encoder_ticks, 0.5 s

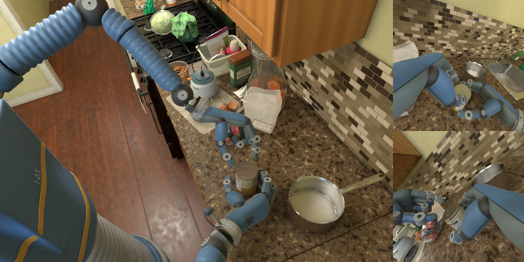R joints 76 41 56 90 -61 35 47, 772 -107 989, 28 91 -31, 96 -29 0, 95, tips 26 11 198, 37 133 200, 7 130 200, -22 131 194. L joints 106 17 42 90 -8 12 4, 779 -68 1079, -4 -68 -73, -100 5 0, 37, tips 26 -31 198, 27 -119 200, 11 -70 119, -19 -65 107. Torso joints 450. Camera 526 -594 1914, 13 65 -75, 93 -34 -13
2915,2516,2686,3077,1350,2443,2583,95,26,11,198,37,133,200,7,130,200,-22,131,194,3252,2247,2520,3075,1953,2187,2092,37,26,-31,198,27,-119,200,11,-70,119,-19,-65,107,450

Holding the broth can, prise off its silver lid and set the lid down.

2909,2507,2687,3068,1350,2446,2585,83,26,18,198,37,123,200,7,129,200,-22,121,194,3260,2190,2489,3059,1982,2204,2098,38,26,-31,198,26,-119,200,11,-70,119,-19,-65,107,450
